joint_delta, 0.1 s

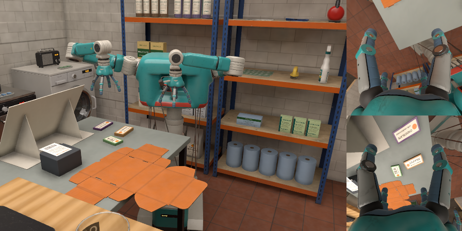R joints 85 91 -56 124 114 -98 -34, 348 -335 1037, 0 0 -100, 0 100 0, 126, tips 0 -73 123, 72 0 123, 0 72 123, -72 0 123. L joints 100 33 -66 94 -78 98 -6, 417 34 1009, 0 0 -100, 0 -100 0, 126, tips 0 73 123, 73 0 123, 0 -73 123, -73 0 123. Torso joints 377. Base. Camera 1785 133 1424, -94 -7 -34, -8 100 2

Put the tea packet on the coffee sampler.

R499495499498499502507500 L500500500500500500500500
